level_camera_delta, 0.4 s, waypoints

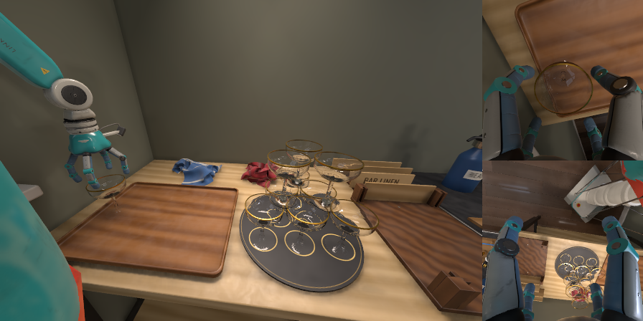R 282 -58 -20, 0 100 0, -74 0 67, 126, tips 0 -73 123, 72 0 123, 0 72 123, -72 0 123. L -400 233 405, 0 100 1, 92 0 38, 99, tips 0 56 123, 56 0 123, 0 -56 123, -56 0 123. Head 42 25. Camera 380, 0 42 91, 100 0 0

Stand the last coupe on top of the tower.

R500500500r500500500 L500529499500500500501t500500500i500500500m500500500r500500500
